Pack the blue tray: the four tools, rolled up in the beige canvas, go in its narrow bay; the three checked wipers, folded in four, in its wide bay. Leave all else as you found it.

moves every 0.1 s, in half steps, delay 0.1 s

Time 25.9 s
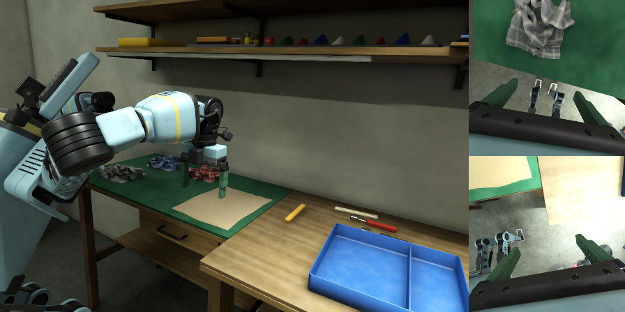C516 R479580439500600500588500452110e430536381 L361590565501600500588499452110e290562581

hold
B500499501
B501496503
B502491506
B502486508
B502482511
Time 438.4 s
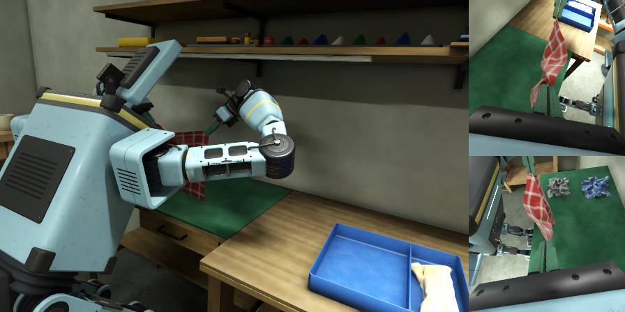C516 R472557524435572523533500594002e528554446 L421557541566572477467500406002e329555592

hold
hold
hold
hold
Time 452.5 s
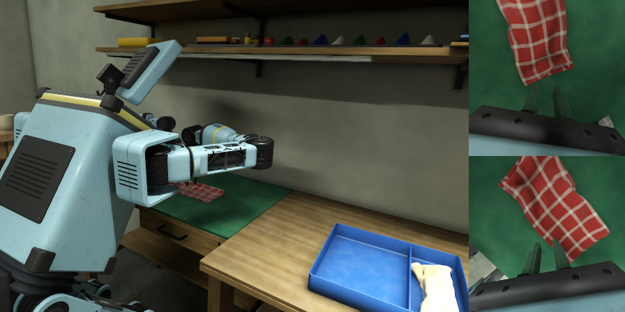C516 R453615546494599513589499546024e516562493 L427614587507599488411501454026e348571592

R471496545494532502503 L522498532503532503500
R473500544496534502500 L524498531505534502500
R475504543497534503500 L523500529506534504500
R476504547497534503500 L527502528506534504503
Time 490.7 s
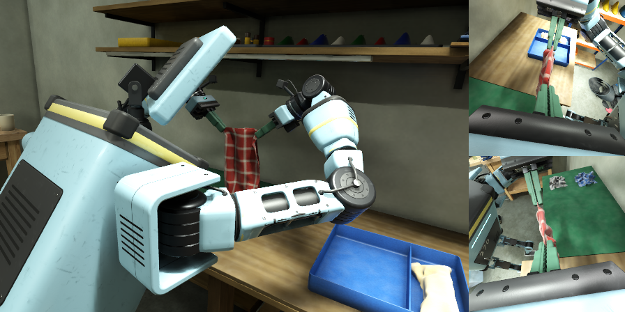C516 R518546470431564534545500590003e561560390 L493545483569564465455500411002e398551530

B490467498
B491469499
B492472499
B493475499
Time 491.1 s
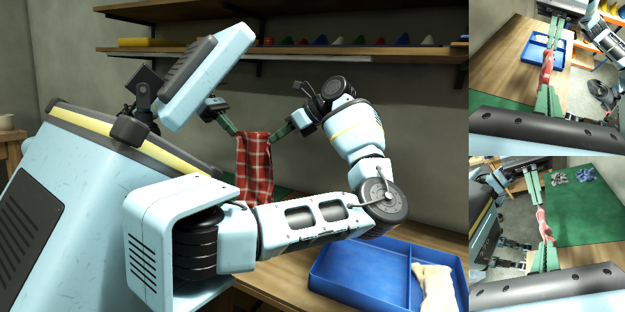C516 R526546457432564534545500589003e569560377 L501545469569564465455500411002e407551518

B494479499
B495483499
B496487499
B497491500
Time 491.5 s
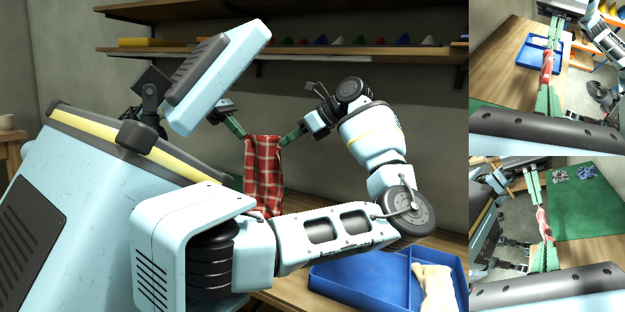C516 R531546449432564535545500589003e573560370 L507545461569564465454500411002e412551511

B499495500
B500497500
B502496499
B504492499
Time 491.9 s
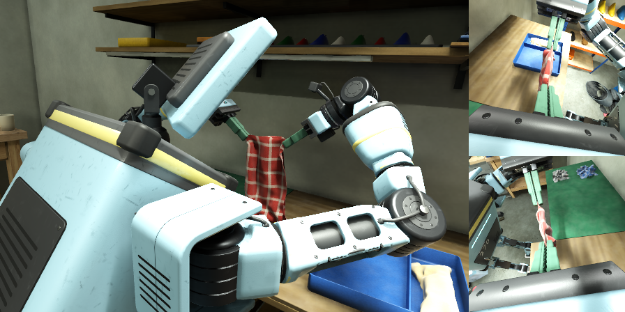C516 R533546447432564535545500589003e574560368 L508545460569564465454500411002e413551510

B506487499
B507482499
B509478498
B511474498
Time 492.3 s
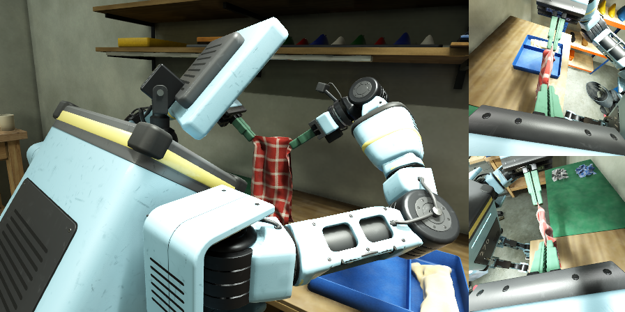C516 R539546445432564535546500589003e582560365 L515545457569564465454500411002e421551507

B512471498
B513469498
L498502501 B514467497
B515465497
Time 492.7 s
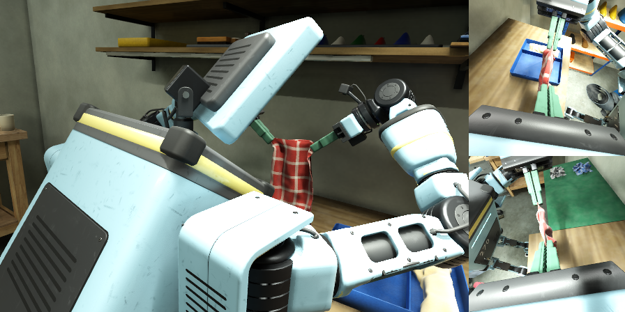C516 R553546439432564535546500589003e596560359 L529545452568564464453500412002e436551503

B516464497
B516463497
B515464497
B515464497
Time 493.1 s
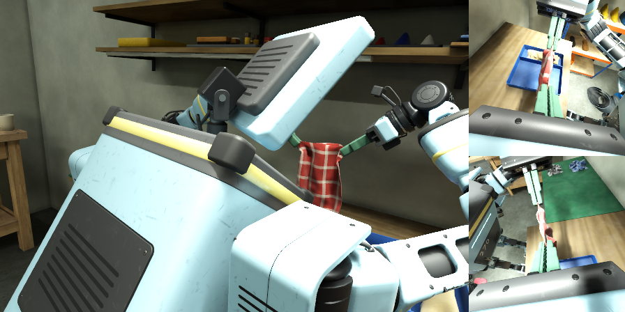C516 R571546432432564536547500588003e613560352 L547545445568564464453500412002e454551497

B515465497
B514467497
B513469497
B512472498
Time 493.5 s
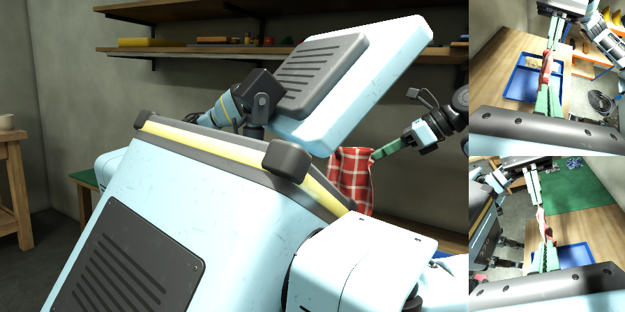C516 R587546426433564537548500588003e628560345 L563545439568564463452500412002e471551491

B511476498
B509479498
B507483499
B505487499
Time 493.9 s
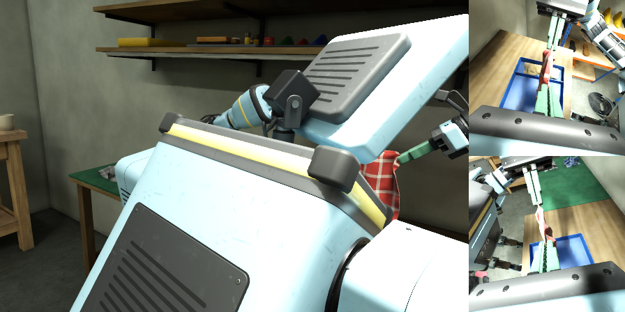C516 R598546421433564537548500587003e637560341 L574545434567564462451500413002e481551488

B504491499
hold
hold
hold
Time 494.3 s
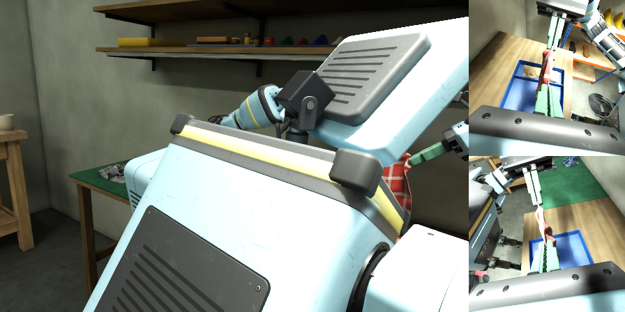C516 R602546419433564537549500587003e640560340 L578545433567564462451500413002e484551487

hold
hold
R502500499500500500500 L502500499500500500500
R500500500
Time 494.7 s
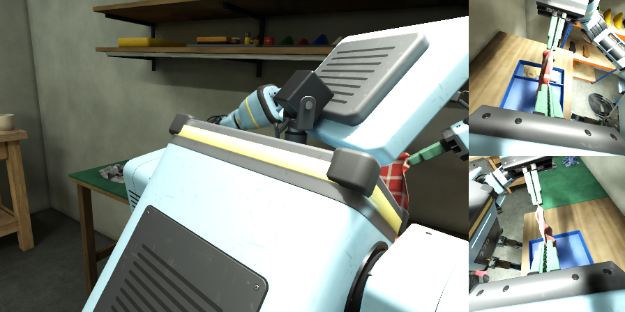C516 R601546420433564537549500587003e640560340 L577545433567564462451500413002e484551487

hold
hold
hold
hold
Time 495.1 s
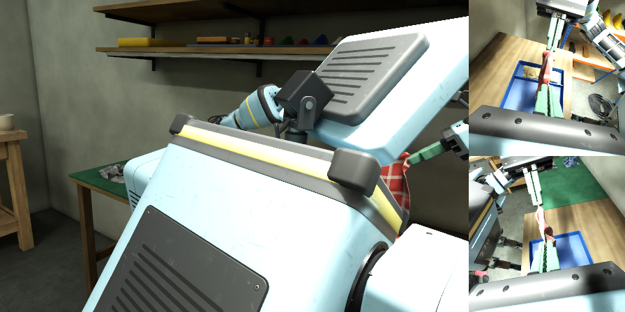C516 R601546420433564537548500588003e640560340 L577545433567563462451500413002e484551487

hold
hold
hold
hold
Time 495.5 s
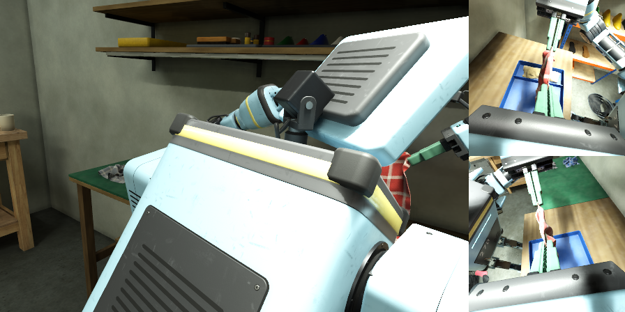C516 R601546420433564537548500588003e640560340 L577545433567563462451500413002e484551487

hold
hold
hold
hold
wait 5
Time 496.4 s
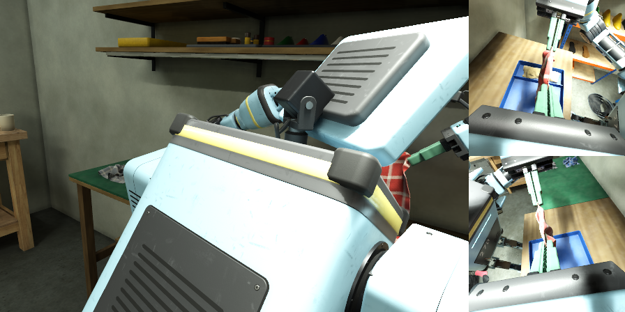C516 R601546420433564537548500588003e640560340 L577545433567563462451500413002e484551487

hold
R501520497495500493500 L497522499504498509500
R500540494491500484500 L498544496509498516500
R500552494490500481500 L500556496511500521500
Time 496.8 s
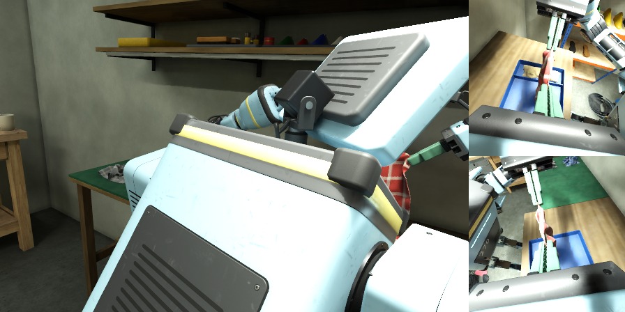C516 R601548419435567536548500588003e640561339 L577548432565567464451500413002e485551487

R501556497487502479500 L499560498512500523500
R507556510487502479500 L506556508513498521500
R514552522490500482500 L512552523511500517500
R518548532491500484500 L516548532508500514500e514502496
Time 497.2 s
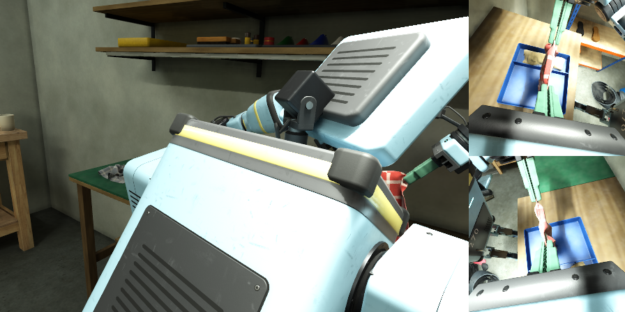C516 R602560420446579530549500587003e639562342 L578560433554579471452500412002e490551486

R521542535492500486500e491496525 L519544535505500513500
R522538536495500489500e491496525 L521538539507500510500
R523536538496500491500e490496528 L522536541506498508500
R523534540495500493500 L522534541505498507500
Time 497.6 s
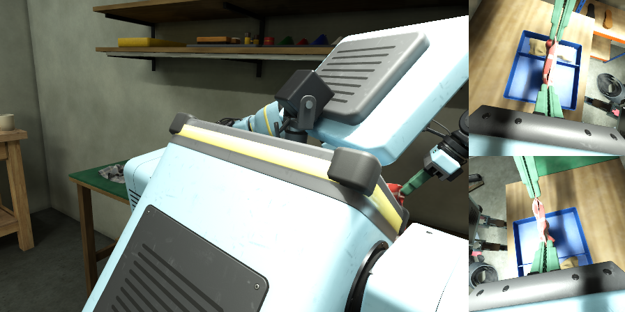C516 R606569428453585526548500588003e637561348 L582569442546585474451500413002e493553485

R523532540497500493500 L522532541505500507500
R523534540497500493500 L522532541503500507500
R523534540497502493500 L522534541503500507500
R523534540497502493500 L522536541505500507500
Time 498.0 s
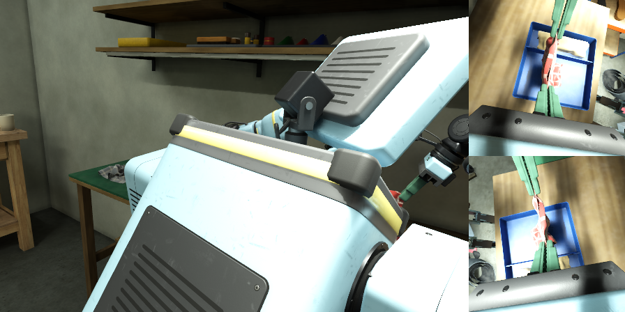C516 R612577437457588523548501588003e634561355 L587577451541588476451499413002e496556484

R523534538497500493500 L522534541504500505500
R523536538497500493500 L521534539504500505500
R523536538497500493500 L521536539504500505500
R523536538498500494500 L522536541504498505500
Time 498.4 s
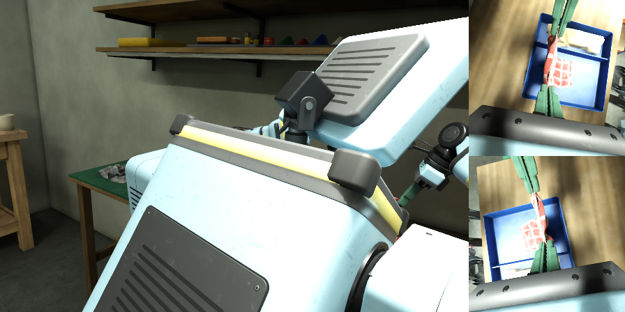C516 R617585446462590520548500588003e629562364 L592584460537590479451500413002e500559483

R523534538498502494500 L521536539502498506500e515506494
R521532535498502494500 L519534535502500506500
R518528532500500494500 L516528532503500503500
R514522527500500496500 L513522525503500503500
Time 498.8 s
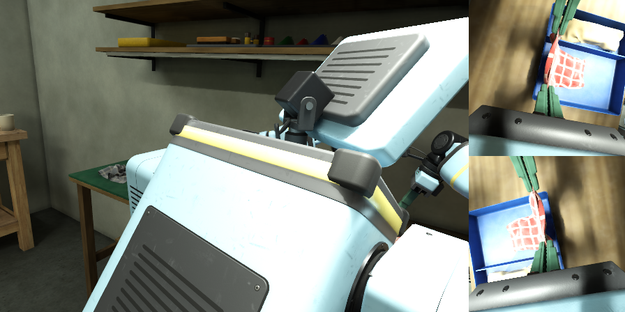C516 R621592454465592519548501587003e623562372 L597592468534592481451500413002e504561482

R511514517498500496500 L510514518
R506506508 L506508508
hold
hold
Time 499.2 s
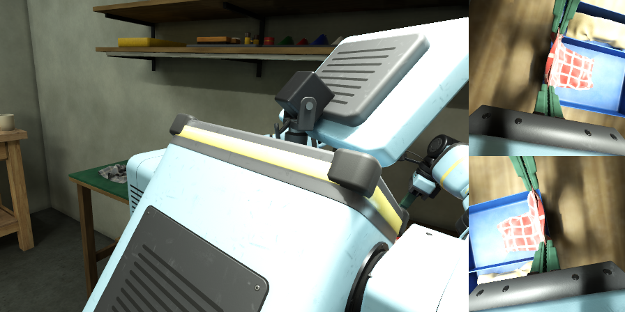C516 R623595458467593518548500588003e620561375 L598595471533593482451500413002e505562481

hold
hold
hold
R494508485502500499500 L492506486503500501500
R488516471505500496500e544522451 L486514471506500500500
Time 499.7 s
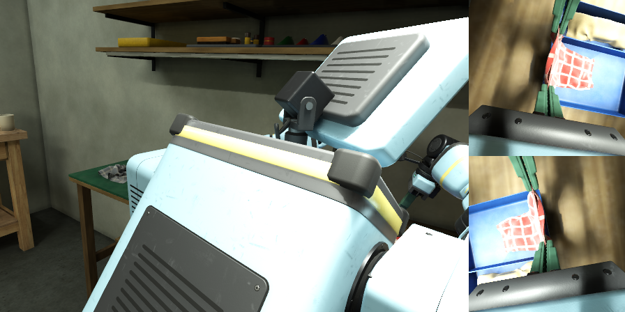C516 R622596456468593519548499588003e622563373 L598596470533593483451501413002e505562482

R486520462507502495500e548526439 L484518463507500497500
R482520458507500495500e542526441 L481520460507500497500
R480522458507500497500e538524441 L478524459507500497500
R480522458507500497500 L481522460506500498500
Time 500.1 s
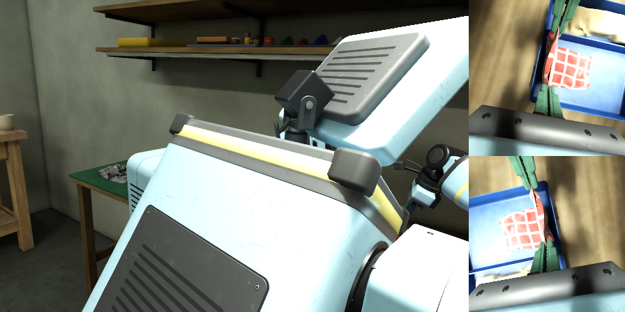C516 R619600448472593524549492587003e632568359 L594600461535593489452508413002e500563484

R480522458505500496500 L481522460506500500500
R483524459505500496500 L481524460508500499500
R482528462507500495500 L482526462508500499500
R482530462507500495500 L481528465508500499500e496502502
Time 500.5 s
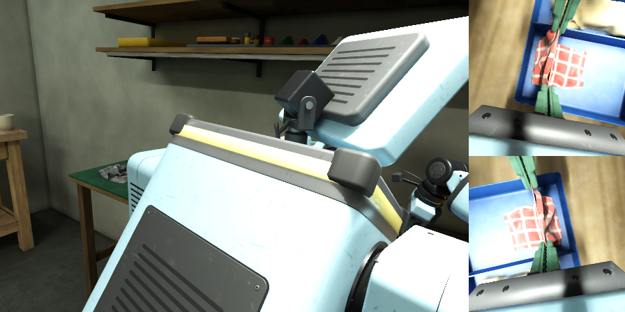C516 R615606439475593528548486586003e637573348 L590605453537593494452513413002e499565484

R483530464504500494500 L481532465508500499500e498502501
R483532464504500494500 L483532464508500499500
R483534466504500494500 L483534466506500500500
R485534465504500494500 L483534466508500499500
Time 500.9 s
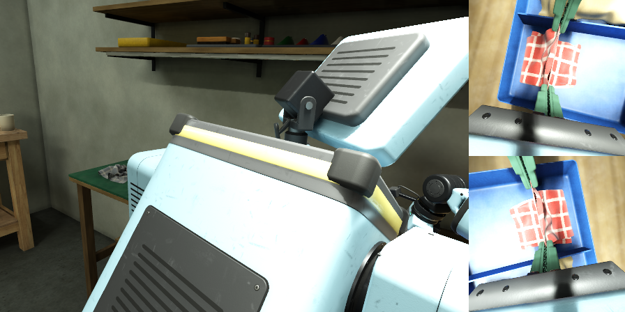C516 R611613431480593532548481586003e639578339 L586613445537593499452519414002e499566484

R483532466506500493500 L483532466509498501500
R483532466506500493500 L483532466509498501500
R485534469504502494500 L483534470508500499500
R488534477505502496500 L486534478506500500500
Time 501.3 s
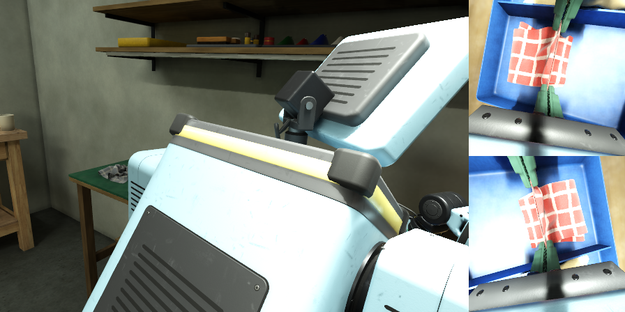C516 R607620423485592536547475584003e640581331 L582620437538592506453525415002e501569483

R490530482503500497500 L489528483504500500500
R495520487503500497500 L493520488504500500500
R497510493501500497500 L497512493
hold
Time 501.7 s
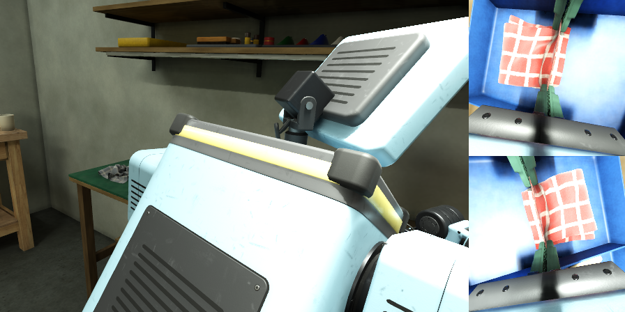C516 R606625420487592537547472584003e640584328 L581625435538592509453527416002e503572482

hold
hold
R495500489491500499514 L493500490497498508515
R488500477482502499515e502482514 L486500478493496514516e515490494
R485500469480502498500 L482500473492498517500
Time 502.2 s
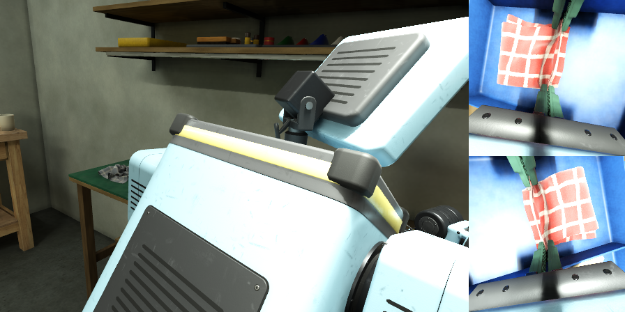C516 R605625419488594533547476585018e640582330 L579625433534594507453524415010e505571481

R484496468480502498500 L479498472490498517500
R484488472481502501500 L482488473489498515500
R488480477483500501503 L486480478491500515503
R492472486489500500500 L489472485494500511500
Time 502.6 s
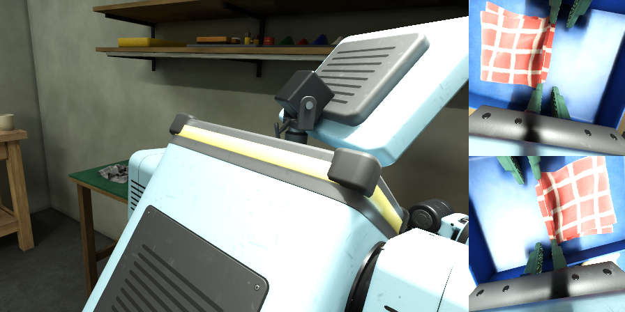C516 R602623412488598519548489587021e640579333 L575623427523597500452511413021e508570480

R494468492491500499500 L492468492497500508500
R497466497 L493466499
R498468501497500499500 L493468503499500503500
R498468501497502499500 L493468505500498504500
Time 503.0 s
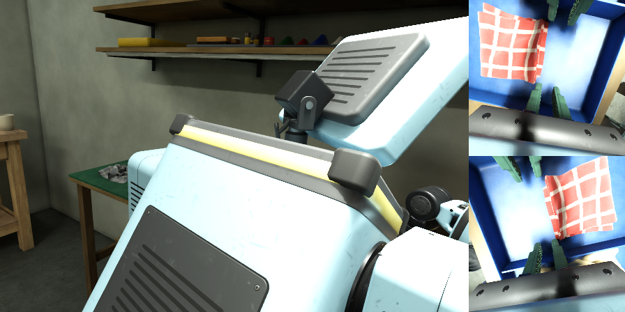C516 R601616411489598513548493587021e641575335 L573616425518598498451507413021e508566480

R498468501497502499503 L495468504500498504503
R499470503497500499500 L496472502
R498476501 L494476502501500502500
R498488501499500498500
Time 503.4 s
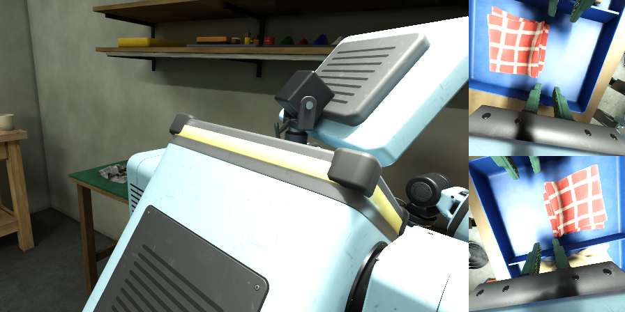C516 R600610411490599512548495587024e640572337 L572610426515599498452506412024e508562480

L500496500
R500500500
hold
hold
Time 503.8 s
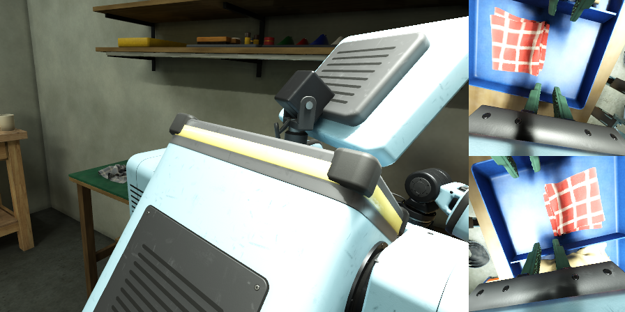C516 R600609411491599512549494587024e640572338 L572608426515599498452506412024e508562480

hold
R489500511 L489502515501504502500e482496510
R478500525499502498500 L477502533501508502500e464494517
R464500539498504496500 L463500552503510501500
R455500547497504497500 L454500565503512503500
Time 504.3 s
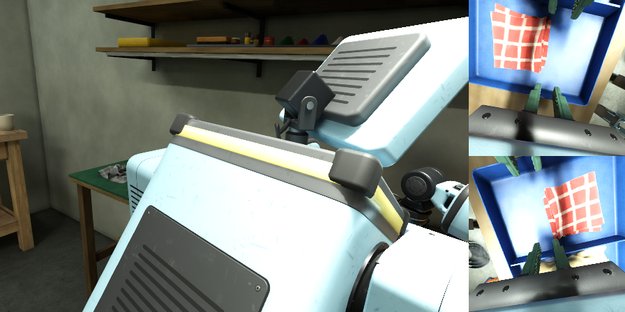C516 R597608414492599511549494587024e638571345 L569609431514599498449506414024e501561483

R450502551496504495500e472488573 L448500572502514506500
R447502555498504494500e467484575 L446500577504516505500
R446500557498506496500 L444500578503516503500
R446500557498506496503 L444500578503514503503
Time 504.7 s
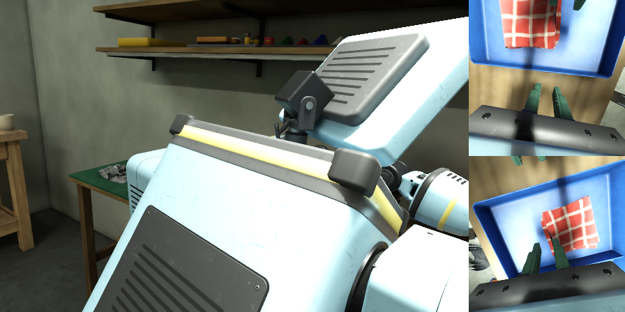C516 R585609426495600509552495585024e631569361 L557609448511599500439507421024e483563488

R446500557498504494500 L444502578504514505500
R445500556498504494500 L445502580504516505500e425500503
R447500555500506496500 L448500576504516505500e426494501
R450500551500506496500 L450500571504514505500
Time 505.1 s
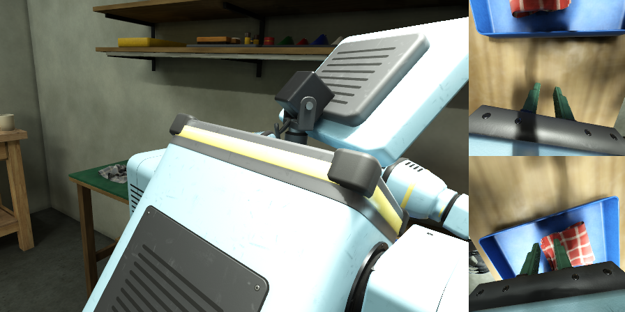C516 R573609439499600507555495583027e619567376 L545609465508600501430507429027e466563490

R456500545498504496500 L456502564504512505500
R462500540498502496500 L461502556503510503500
R469500535498502496500 L466500547503510501500
R473500529499502498500 L473498540503508501500
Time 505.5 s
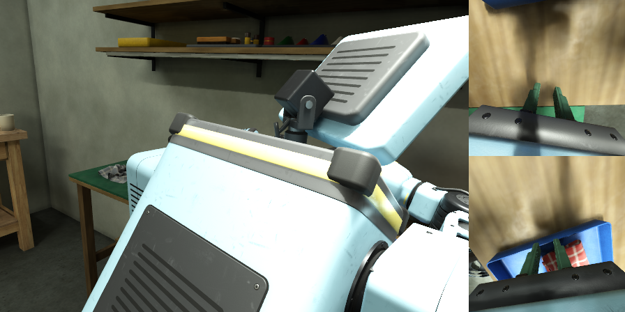C516 R564609448502600505558494582027e608565386 L535609479506600503424506436027e455564488

R481500521 L480498530501506502500
R487500514502502499500 L485500521501504502500
R492500508 L492500512
R497500503 L497500503
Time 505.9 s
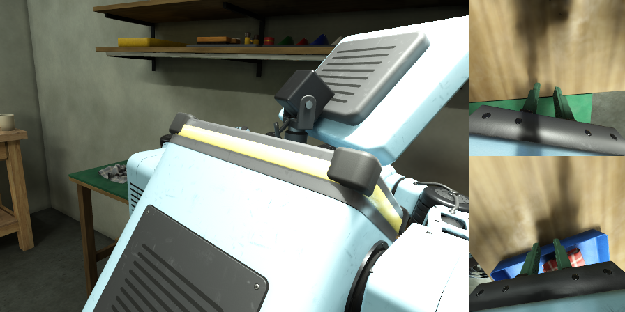C516 R560609453503600505559494581027e604565389 L531609485505600503421506439027e452564488

hold
hold
hold
B499503501
B498507502
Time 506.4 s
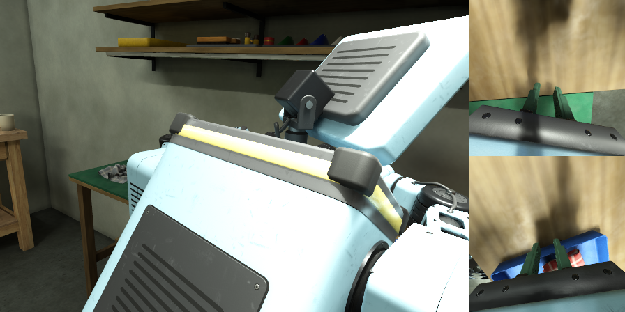C516 R560609453503600505559494581027e604565389 L530609485505600504421506439027e451564488

B496511502
B494515503
B493519504
B492523506
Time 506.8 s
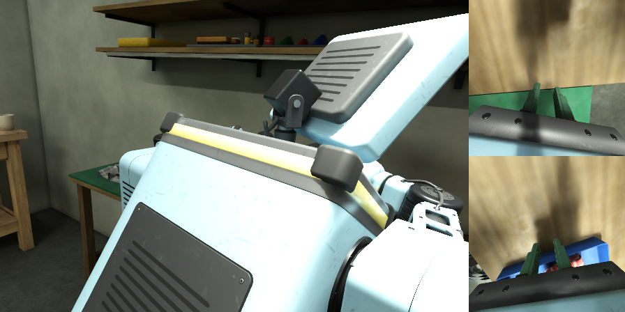C516 R552609456503600506558494581027e597565393 L523609488505600504422506438027e443564490

B490526506
B489529507
B489532507
B488534508
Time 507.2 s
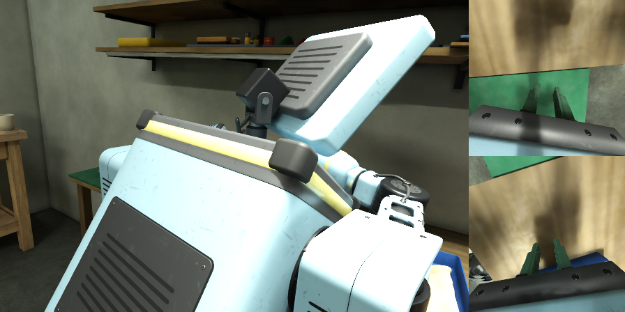C516 R538609463503600506556494582027e584565400 L507609494505600504423506437027e428564495

B487536508
B486536509
B486536509
B487536508
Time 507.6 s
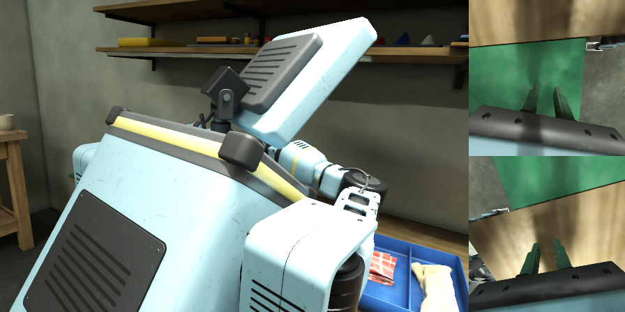C516 R519609471503600506554494584027e567565409 L487609501505600504425506435027e408564499

B487536508
B487535508
B488533508
B489530507
